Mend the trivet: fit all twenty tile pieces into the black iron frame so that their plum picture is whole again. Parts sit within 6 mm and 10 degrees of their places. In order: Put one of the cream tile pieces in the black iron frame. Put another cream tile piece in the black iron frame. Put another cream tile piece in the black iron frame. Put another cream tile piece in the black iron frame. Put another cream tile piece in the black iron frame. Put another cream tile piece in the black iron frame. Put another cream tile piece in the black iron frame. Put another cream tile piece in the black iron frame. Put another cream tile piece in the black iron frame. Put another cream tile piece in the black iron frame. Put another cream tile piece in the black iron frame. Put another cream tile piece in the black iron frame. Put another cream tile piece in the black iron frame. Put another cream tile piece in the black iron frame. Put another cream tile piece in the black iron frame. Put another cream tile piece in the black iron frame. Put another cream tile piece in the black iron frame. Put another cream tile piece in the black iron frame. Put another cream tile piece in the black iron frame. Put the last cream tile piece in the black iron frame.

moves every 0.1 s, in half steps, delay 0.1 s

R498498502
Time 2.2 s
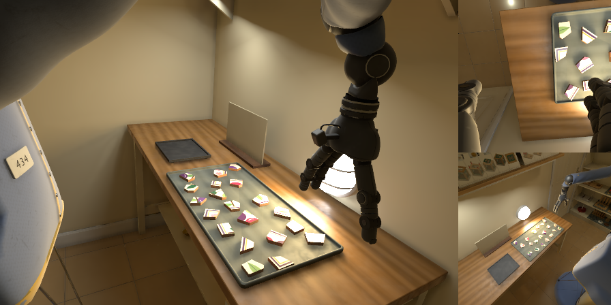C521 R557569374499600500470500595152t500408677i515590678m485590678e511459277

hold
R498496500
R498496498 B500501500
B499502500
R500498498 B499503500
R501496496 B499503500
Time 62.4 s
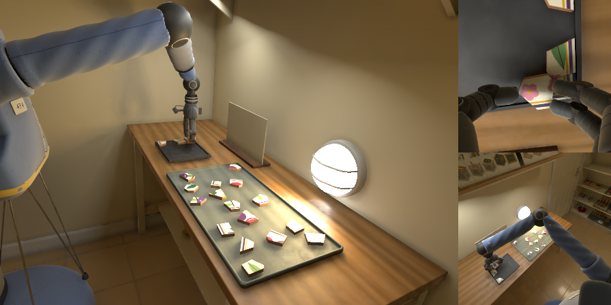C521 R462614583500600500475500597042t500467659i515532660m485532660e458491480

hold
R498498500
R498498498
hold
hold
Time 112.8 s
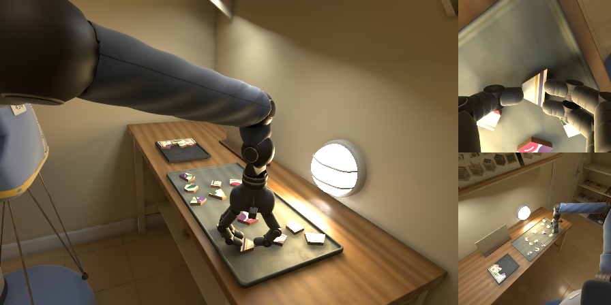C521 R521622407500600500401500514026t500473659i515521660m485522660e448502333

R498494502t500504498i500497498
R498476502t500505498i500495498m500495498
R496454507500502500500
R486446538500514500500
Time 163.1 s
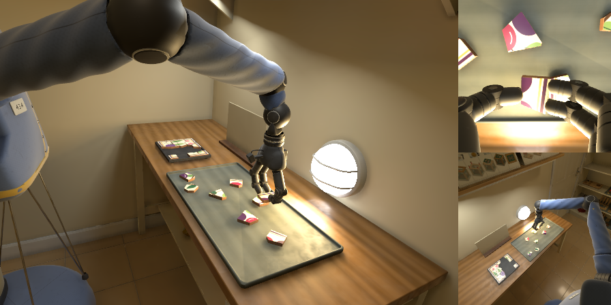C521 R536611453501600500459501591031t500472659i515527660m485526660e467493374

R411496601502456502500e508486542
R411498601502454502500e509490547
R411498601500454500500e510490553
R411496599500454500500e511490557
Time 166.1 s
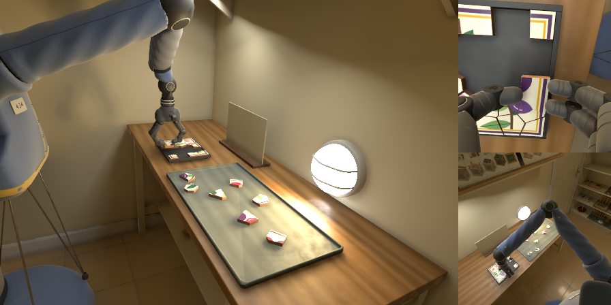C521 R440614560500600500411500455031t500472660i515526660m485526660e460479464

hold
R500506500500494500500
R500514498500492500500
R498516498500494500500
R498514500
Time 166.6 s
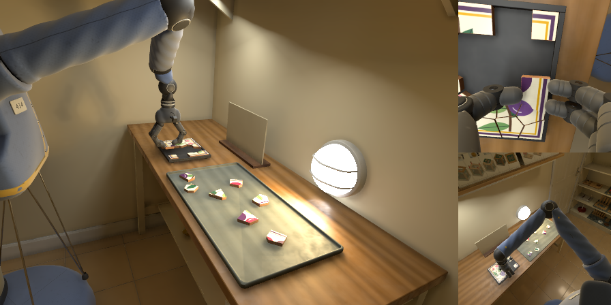C521 R440616560500600500412500452031t500472660i515526660m485525660e461481464

R498512502
R496510501
R493508503
R493506505
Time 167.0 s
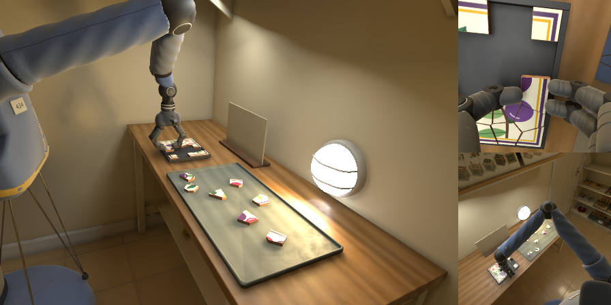C521 R440619560500600501413500451031t500472660i515526660m485525660e461482465

hold
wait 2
Rt500502499i500498499m500498499
Rt500500501i500499500m500499500
Rt500498500i500502500m500502500
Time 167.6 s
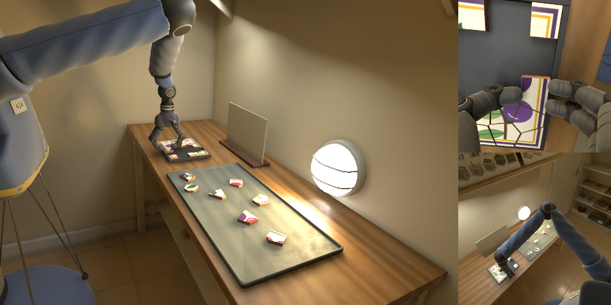C521 R439620560500600501413500451031t500472660i515526660m485526660e461483465

R498494500t500497500i500503500m500503500
R498476500t500495499i500506500m500506500
R499458496498496500500t500495499m500506500
R513452468498480500500m500504500e493458464
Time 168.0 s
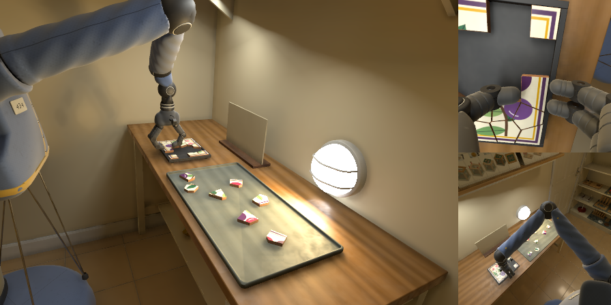C521 R439617560500600501413500451039t500468659i515530660m485529660e461482465

R528456432500462500500e502454429
R541472404500448500500e508458406
R546486391500438500500e510466400
R547496387498432500500e508472400
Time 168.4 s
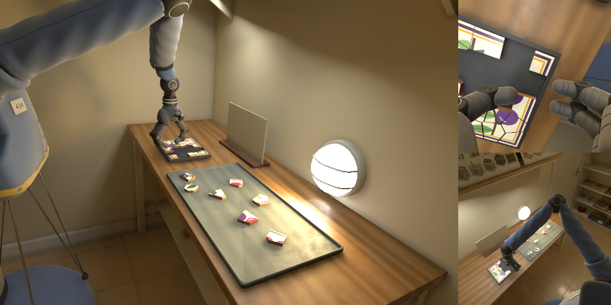C521 R446610545500600501432501427043t500466659i515532660m485532660e461472451

R546498391498430500500e505474403
R543498394498430500500e500476408
R543496396498428500500e498478410
R543498394498428500500e494480409
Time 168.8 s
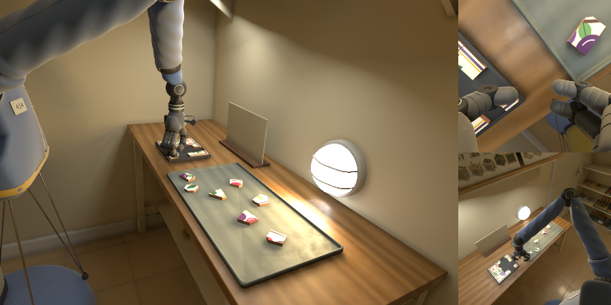C521 R457610518500600501485501401044t500466659i515532660m485532660e461465425

R543498394498430500500e502502398
R541498396498434500500e509520392
R543498396498436500500e502516396
R542504400498442500500e505534395
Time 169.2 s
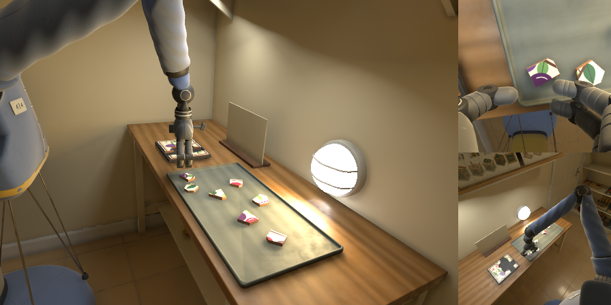C521 R466610498500600501529501404044t500466659i515532660m485532660e461465407

R539510406498448500500e514568387
R529520428498462500500e517568414
R517528454498476500500e516556450
R505520483e513536478
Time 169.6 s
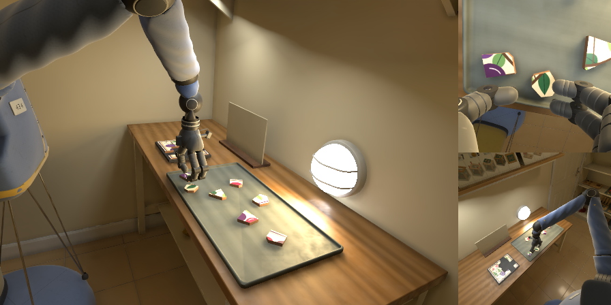C521 R474613480499600501559501419044t500466659i515532660m485532660e463475385

R501506496498496498500e507520495
hold
hold
R499508494
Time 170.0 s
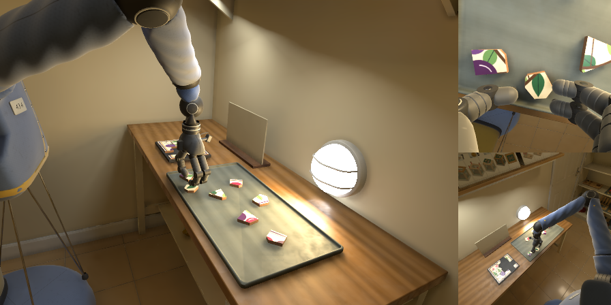C521 R474615479500600500562500421044t500466659i515532660m485532660e464479382

R502520490
R500526492
R498524500
R498516502
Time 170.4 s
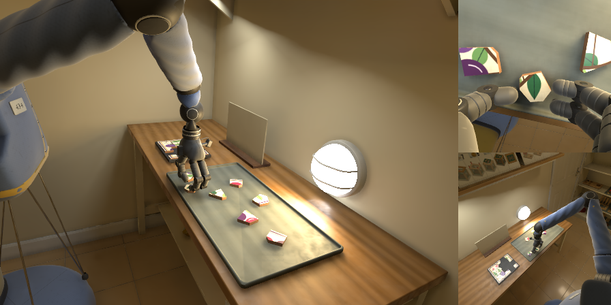C521 R475620477500600500562500421044t500466659i515532660m485532660e466483382

R498508502
hold
R498498502
hold
hold
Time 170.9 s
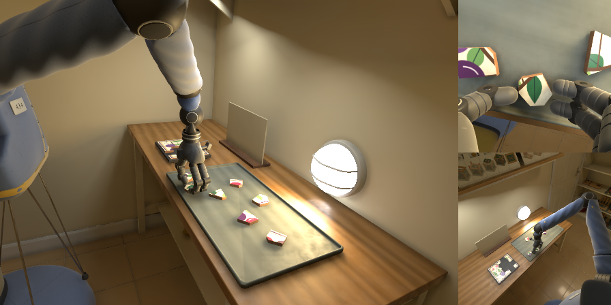C521 R475622477500600500562500421044t500466659i515532660m485532660e466484382

hold
hold
R498496502
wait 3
Rt500502500i500495500m500495500
hold
Rt500504500i500495500m500495500
Rt500506500i500495500m500495500
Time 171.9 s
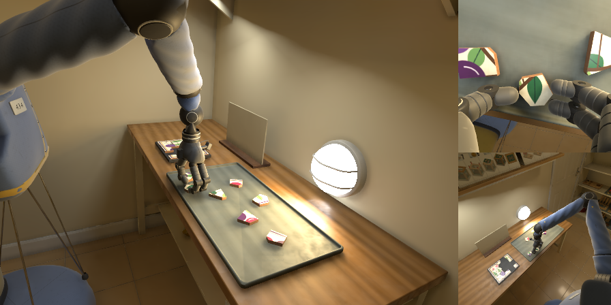C521 R475622477500600500562500421038t500468659i515528660m485528660e466484382

Ri500495500m500495500
Rt500500499i500499499m500499499
Rt500501498i500498498m500498498
Rt500504498i500497498m500496498
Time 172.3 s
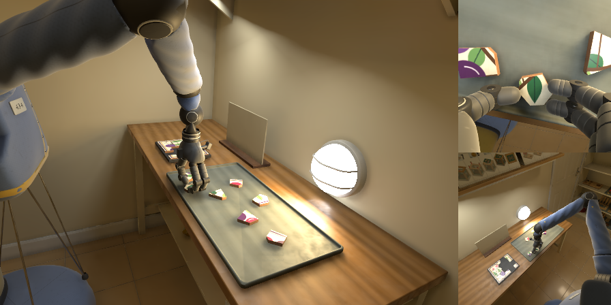C521 R475622477500600500562500421035t500469659i515526660m485527661e466484382

Rt500505498i500496499
hold
R498486502t500506498i500495499m500495499
R497464504500502500500m500495498
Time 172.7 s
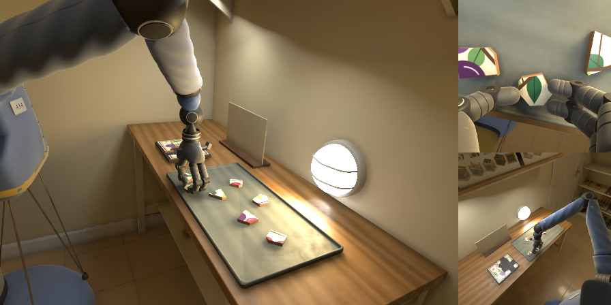C521 R475622477500600500562500421035t500469659i515526660m485527660e466484382

R496448520500518500500i500495498e490474508
R490450549500546500500e499478535
R488462573498566500500e511490559
R488480581500574502500e517506567
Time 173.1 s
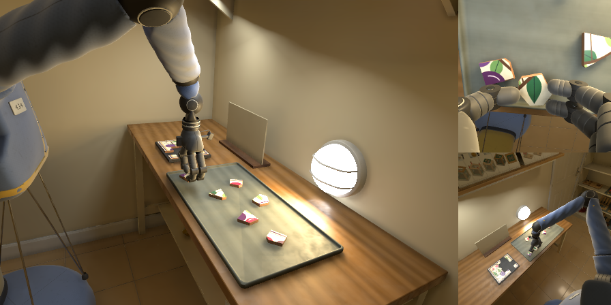C521 R474612484500600501542500409035t500469659i515526660m485527661e465479385

R488492581500576502500
R487496575500576500500
R486498571500576498500
R488496569502576498500e513518556
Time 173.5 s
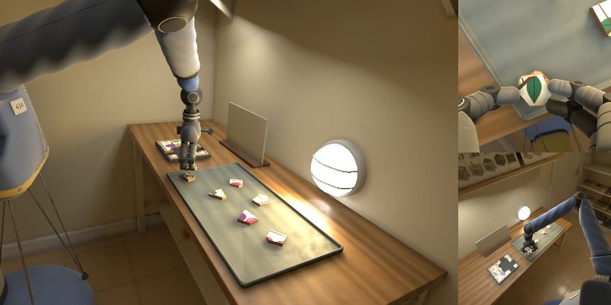C521 R471611502500600500480500402035t500469659i515526660m485527660e469482403

R489498567502574500500
R489496567500574500500
R487498565500574500500
R489498563500576498500
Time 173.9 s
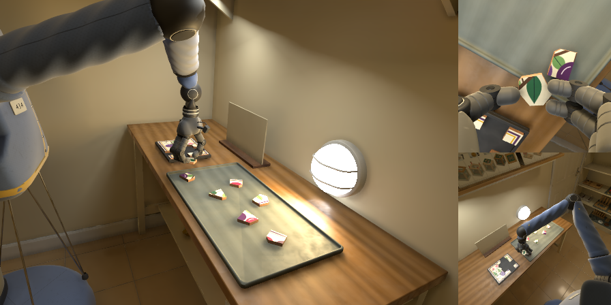C521 R469611515500600500436500423035t500469659i515526660m485527660e471485412

R489498563502576498500e508524553
R488498563502574500500e505522556
R489498563500574500500e505522556
R488498563500576500500e493498564
